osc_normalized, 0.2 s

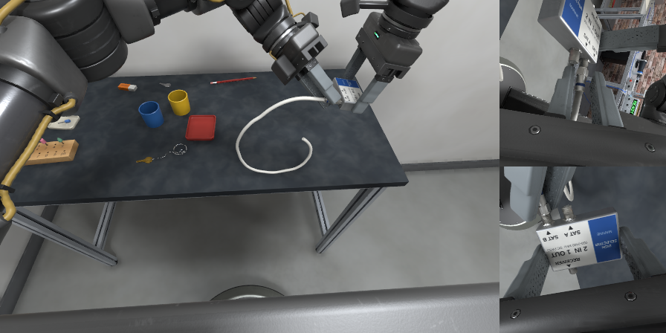R 491 -228 1044, 0 21 -98, 100 -1 -1, 74. L 466 -172 1052, -59 -62 -52, -55 -16 82, 18. Camera 122 -5 1343, 57 -3 -82, -6 -100 0

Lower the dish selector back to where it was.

[0.000, 0.000, 0.000, 0.000, 0.000, 0.000, -0.17, 0.003, 0.000, 0.000, 0.002, 0.625, 0.116, 0.67]
